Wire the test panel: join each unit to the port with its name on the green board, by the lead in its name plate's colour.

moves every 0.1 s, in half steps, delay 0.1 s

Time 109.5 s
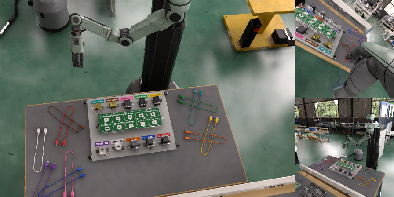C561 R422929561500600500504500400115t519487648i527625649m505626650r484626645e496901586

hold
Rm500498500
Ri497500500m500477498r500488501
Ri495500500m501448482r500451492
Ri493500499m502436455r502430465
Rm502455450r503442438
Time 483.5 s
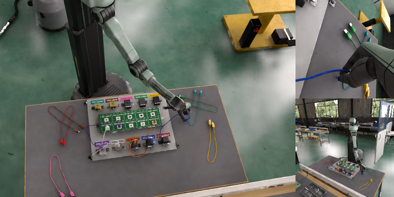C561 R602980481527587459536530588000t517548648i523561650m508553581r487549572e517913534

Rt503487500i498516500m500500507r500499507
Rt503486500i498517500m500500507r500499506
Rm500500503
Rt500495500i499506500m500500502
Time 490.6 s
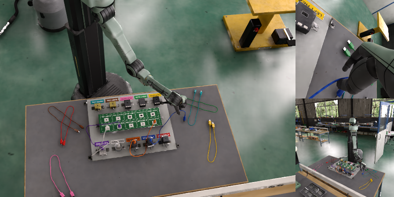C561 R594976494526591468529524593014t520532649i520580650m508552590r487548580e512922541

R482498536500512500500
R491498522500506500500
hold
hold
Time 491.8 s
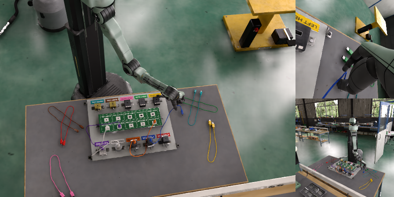C561 R589975502522591466538524589014t520532649i520580650m508552590r487548580e506930548

R503456509499510502500t500490500i499510500
R508452501499508502500t500489500i499511500
R510452501502508501500t500491500i500508500
R510452503502508501500i500505500
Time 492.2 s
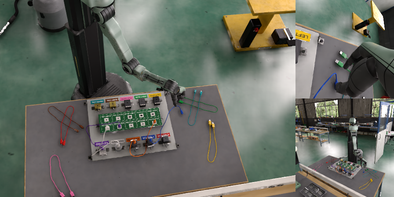C561 R589965505519591464545525586030t520522649i520591650m508552590r487548580e506931550

R508450502500506500500
R508450502500506500500
R508454502500508500500
R504472499
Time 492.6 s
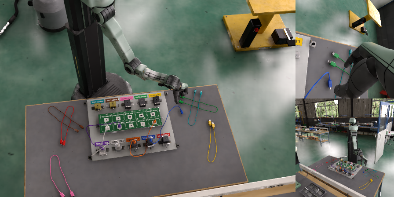C561 R591954506517591463550524583038t519517649i520595650m508552590r487548580e509928548

hold
hold
hold
R504486495503500499500
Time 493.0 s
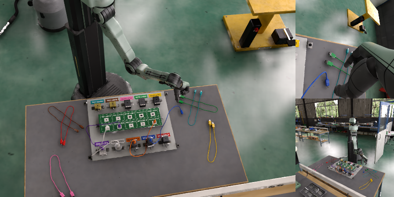C561 R591950506516591463552524582038t519516649i520596650m508552590r487548580e510927548

R508468488506500496500
R514444475511500493500
R518424464516500489500
R522418457520500485500
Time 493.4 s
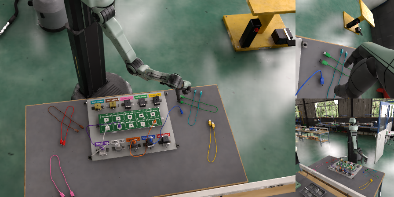C561 R594944503519592467552519583038t519516649i520596650m508552590r487548580e513923543

R523426455519500487500
R521446463516500490500
R516468476511500493500
R508484488
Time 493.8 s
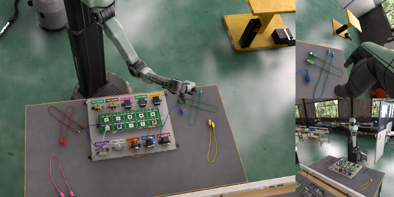C561 R599927494528594481553501585038t519516649i520596650m508552590r487548580e517911532

R501494496501500498500
hold
hold
hold
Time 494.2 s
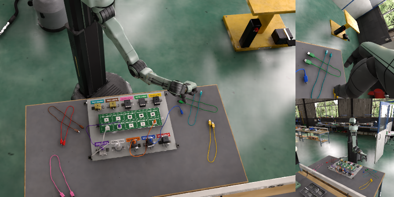C561 R600926493529594482553499585038t519516649i520596650m508552590r487548580e517909530

hold
R500506500
R500518500e499518502
R500534500e500536500
R500546500e499546502
